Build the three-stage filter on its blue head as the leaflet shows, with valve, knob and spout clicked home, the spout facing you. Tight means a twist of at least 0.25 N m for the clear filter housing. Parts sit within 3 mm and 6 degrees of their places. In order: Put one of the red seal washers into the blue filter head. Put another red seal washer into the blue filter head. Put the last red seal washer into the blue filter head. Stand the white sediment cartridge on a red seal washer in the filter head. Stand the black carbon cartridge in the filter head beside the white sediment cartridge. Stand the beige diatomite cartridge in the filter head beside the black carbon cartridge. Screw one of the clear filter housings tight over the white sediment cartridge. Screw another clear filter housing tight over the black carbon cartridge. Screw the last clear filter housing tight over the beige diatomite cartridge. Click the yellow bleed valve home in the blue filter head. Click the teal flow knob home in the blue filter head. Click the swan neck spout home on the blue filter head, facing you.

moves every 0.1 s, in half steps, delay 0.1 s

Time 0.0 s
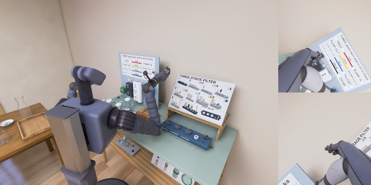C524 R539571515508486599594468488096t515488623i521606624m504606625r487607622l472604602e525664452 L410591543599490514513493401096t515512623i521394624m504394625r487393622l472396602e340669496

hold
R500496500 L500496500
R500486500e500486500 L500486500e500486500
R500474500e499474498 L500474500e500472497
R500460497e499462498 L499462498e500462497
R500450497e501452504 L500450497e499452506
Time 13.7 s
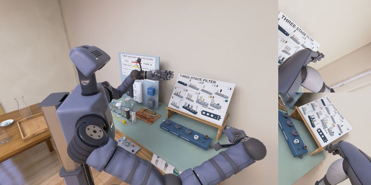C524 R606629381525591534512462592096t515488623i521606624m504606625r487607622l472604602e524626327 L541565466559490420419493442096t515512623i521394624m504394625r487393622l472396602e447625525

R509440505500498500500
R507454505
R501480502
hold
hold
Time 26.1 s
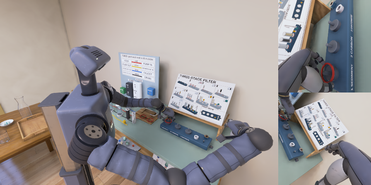C524 R607619382525591534511462592096t515488623i521606624m504606625r487607622l472604602e528620328 L554666482501594534400500505033t515486624i515420625m506456566r490458559l479459554e464638512

L500504503
L501508504503500500500
L501508504
L501508502500500500500
L500510500
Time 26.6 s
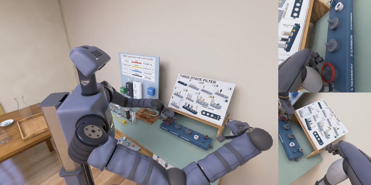C524 R607619382525591534511462592096t515488623i521606624m504606625r487607622l472604602e528620328 L554668483501594535400500505033t515486624i515420625m506456566r490458559l479459554e464638512

L499512498
L499514498
L500514500
L500510500
hold
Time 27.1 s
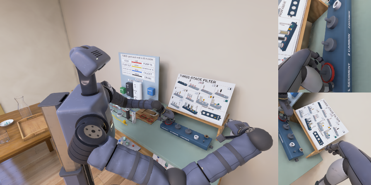C524 R607619382525591534511462592096t515488623i521606624m504606625r487607622l472604602e528620328 L554671483501594535400500504033t515486624i515420625m506456566r490458559l479459554e463639512

hold
Lt500496500i500505500
Lt500499500i500502500
Lt500501500i500499500
Lt500502500i500498500
Lt500503500i500496500
Lt500504500i500495500
Lt500504500i500495500m500500504r500500502l500501502
Li500496500m500500506r500501505l500501504
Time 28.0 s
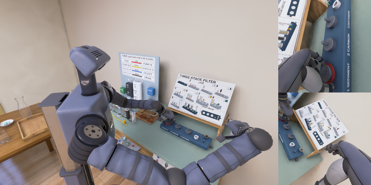C524 R607619382525591534511462592096t515488623i521606624m504606625r487607622l472604602e528620328 L554672483501594535400500505038t515490624i515416626m506456566r490458559l479459554e463639512

Lm500500506l500501504
Lm500500502r500501503l501501503
Li501501500m500500503r500500502l500500502
Li500501500m500500503l500500501
Lm500500504l500500501
L498498501i500501500m500499504r500500501
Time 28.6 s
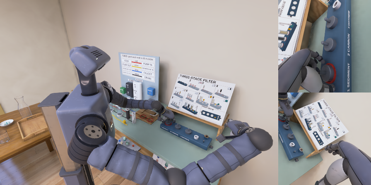C524 R607619382525591534511462592096t515488623i521606624m504606625r487607622l472604602e528620328 L554671483501594535400500505042t515493624i515413626m506457572r490460565l478461559e463639512

L500486503500498500500m500499504
L500466503
L500432503500496500500m499500500
L495406507500494500500t500502500i500498500m500500499
L487394513500492500500m500500498
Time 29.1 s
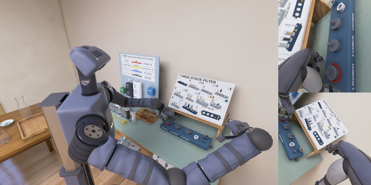C524 R607619382525591534511462592096t515488623i521606624m504606625r487607622l472604602e528620328 L554664484501594535400500503042t515493624i515414626m506456576r490460566l479461559e465637512

L481396521501490502500
L470410533501488502500
L459428545500488500500
L444458557500486500500
L432488565501484502500
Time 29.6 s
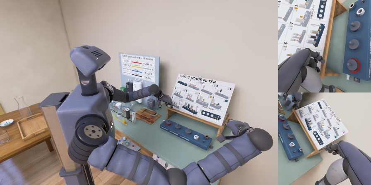C524 R607619382525591534511462592096t515488623i521606624m504606625r487607622l472604602e528620328 L547639491498594535400500494045t515494624i515412626m506456574r490460566l479461559e468629518

L425518566501484502500e404466547
L422538560501482502500e391458544
L423552554501482502500e390454534
L425558547500482500500e395436530
L430560538500484500500e410434523
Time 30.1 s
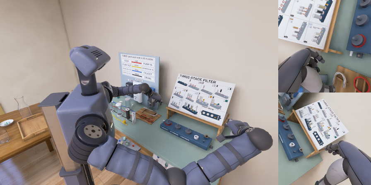C524 R607619382525591534511462592096t515488623i521606624m504606625r487607622l472604602e528620328 L527644507492593535402500478045t515494624i515412626m506456574r490460566l479461559e443619528

L436556530501486502500e426476502
L438562526501488502500e422540472
L432570528501486502500e412560457
L437566524501486502500e424540462
L454550517501490502500
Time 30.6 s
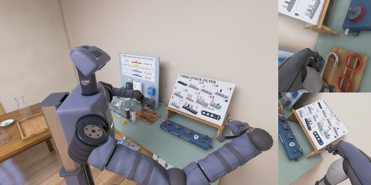C524 R607619382525591534511462592096t515488623i521606624m504606625r487607622l472604602e528620328 L510660515488593534406500466045t515494624i515412626m506456574r490460566l479461559e420618526

L475530508501494502500
hold
L500504500
hold
hold
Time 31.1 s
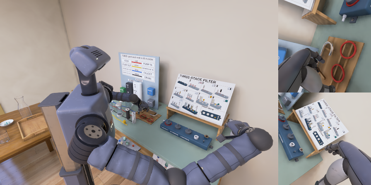C524 R607619382525591534511462592096t515488623i521606624m504606625r487607622l472604602e528620328 L504667518485593534408500461045t515494624i515412626m506456574r490460566l479461559e413621522

L499512498
L499526498
L500538500
L500540500502500499500
L500534500
